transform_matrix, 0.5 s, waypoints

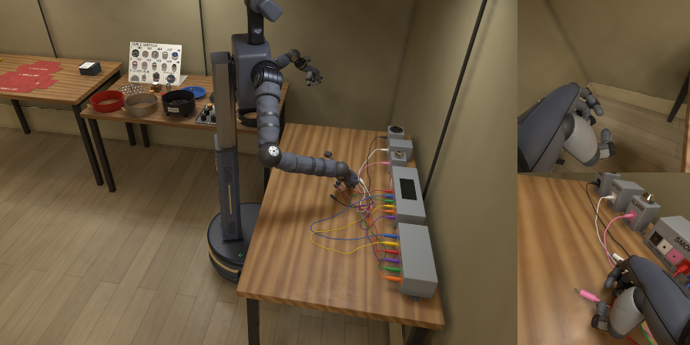R 388 -387 875, -14 32 -94, 92 39 0, 12, tips 17 28 106, 17 66 108, 7 44 74, -10 40 66, -21 39 59. L 441 351 1024, 14 -31 -94, -91 -42 0, 12, tips 17 -27 107, 17 -66 108, 6 -44 74, -10 -40 66, -21 -39 60. Base. Camera -182 -1757 2032, 11 79 -60, 99 -14 -1
right matrix: -0.367 0.920 -0.137 0.388 0.864 0.391 0.318 -0.387 0.346 -0.001 -0.938 0.875; gripper: 0.012; thumb: 0.017 0.028 0.106; index: 0.017 0.066 0.108; middle: 0.007 0.044 0.074; ring: -0.010 0.040 0.066; little: -0.021 0.039 0.059
left matrix: 0.400 -0.905 0.141 0.441 -0.850 -0.424 -0.311 0.351 0.342 0.005 -0.940 1.024; gripper: 0.012; thumb: 0.017 -0.027 0.107; index: 0.017 -0.066 0.108; middle: 0.006 -0.044 0.074; ring: -0.010 -0.040 0.066; little: -0.021 -0.039 0.060
base: 0.000 0.000 0.000

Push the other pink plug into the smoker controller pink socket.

right matrix: -0.335 0.935 -0.119 0.382 0.879 0.355 0.317 -0.370 0.339 0.001 -0.941 0.845; thumb: 0.017 0.028 0.107
left matrix: 0.400 -0.905 0.141 0.441 -0.850 -0.424 -0.311 0.351 0.342 0.004 -0.940 1.024; middle: 0.007 -0.044 0.074
